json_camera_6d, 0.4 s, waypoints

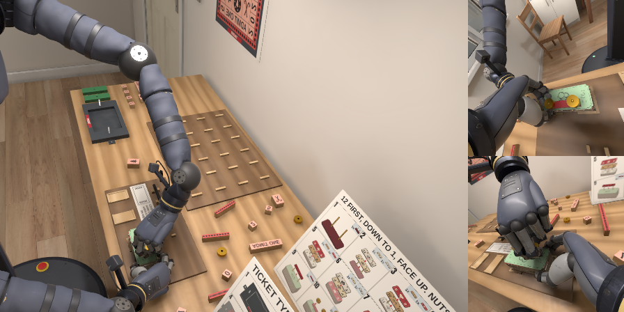R -224 276 961, -40 -6 91, 90 -20 38, 45, tips 15 15 124, 24 76 125, 6 75 125, -10 43 56, -22 42 51. L -215 237 956, -9 77 63, 67 -43 61, 17, tips 11 -30 123, 24 -67 126, 5 -59 124, -10 -43 56, -22 -42 51. Base. Camera 882, 10 -77 -64
{"right": {"position": [-0.224, 0.276, 0.961], "rotation": [-0.160, -0.978, -0.136, 0.903, -0.200, 0.381], "gripper": 0.045, "thumb": [0.015, 0.015, 0.124], "index": [0.024, 0.076, 0.125], "middle": [0.006, 0.075, 0.125], "ring": [-0.010, 0.043, 0.056], "little": [-0.022, 0.042, 0.051]}, "left": {"position": [-0.215, 0.237, 0.956], "rotation": [-0.739, -0.478, 0.474, 0.667, -0.426, 0.611], "gripper": 0.017, "thumb": [0.011, -0.030, 0.123], "index": [0.024, -0.067, 0.126], "middle": [0.005, -0.059, 0.124], "ring": [-0.010, -0.043, 0.056], "little": [-0.022, -0.042, 0.051]}, "base": [0.000, 0.000, 0.000]}

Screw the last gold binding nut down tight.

{"right": {"position": [-0.224, 0.277, 0.960], "rotation": [-0.158, -0.978, -0.134, 0.903, -0.198, 0.382], "gripper": 0.030, "thumb": [0.017, 0.041, 0.119], "index": [0.022, 0.063, 0.123], "middle": [0.007, 0.063, 0.122], "ring": [-0.010, 0.043, 0.055], "little": [-0.022, 0.042, 0.051]}, "left": {"position": [-0.216, 0.236, 0.956], "rotation": [-0.994, -0.104, -0.017, 0.054, -0.633, 0.772], "gripper": 0.032, "thumb": [0.015, -0.024, 0.124], "index": [0.024, -0.071, 0.126], "middle": [0.007, -0.070, 0.126], "ring": [-0.010, -0.041, 0.060], "little": [-0.021, -0.039, 0.056]}, "base": [0.000, 0.000, 0.000]}
